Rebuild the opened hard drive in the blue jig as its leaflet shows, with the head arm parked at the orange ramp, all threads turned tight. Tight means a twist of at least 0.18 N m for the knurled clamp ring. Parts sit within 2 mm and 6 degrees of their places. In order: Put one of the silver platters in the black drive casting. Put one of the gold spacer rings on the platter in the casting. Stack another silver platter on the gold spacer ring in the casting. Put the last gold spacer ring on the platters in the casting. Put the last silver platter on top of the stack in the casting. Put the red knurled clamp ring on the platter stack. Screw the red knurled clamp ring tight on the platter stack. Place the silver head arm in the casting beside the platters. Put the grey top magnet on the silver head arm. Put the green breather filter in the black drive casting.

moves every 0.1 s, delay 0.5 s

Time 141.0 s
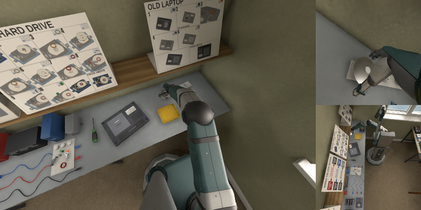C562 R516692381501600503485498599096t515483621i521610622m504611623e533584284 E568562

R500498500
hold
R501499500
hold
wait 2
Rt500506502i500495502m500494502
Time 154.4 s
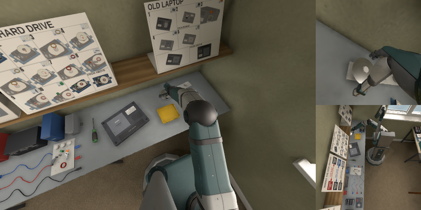C562 R516689380498600505488494599096t515483621i521610622m504611623e533581283 E568562

hold
R500500500
hold
Rt500505503i500493503m500495502
hold
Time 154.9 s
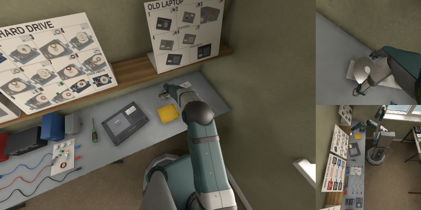C562 R516691381501600503485497599096t515483621i521610622m504611623e533583284 E568562

Rt500506503m500495502
Rt500506502i500496501m500496501
Rt500505501i500495500m500494500
Rt500506501i500495500
Rt500505500i500495500m500495500
Rt499500500i500501500m500495500
Rt500504501i500497501m500499500
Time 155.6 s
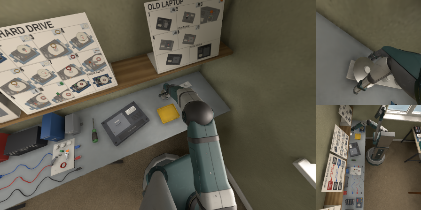C562 R516691381501600503485497599096t515489623i521603625m504605625e533583284 E568562

hold
hold
Rm500499500
hold
hold
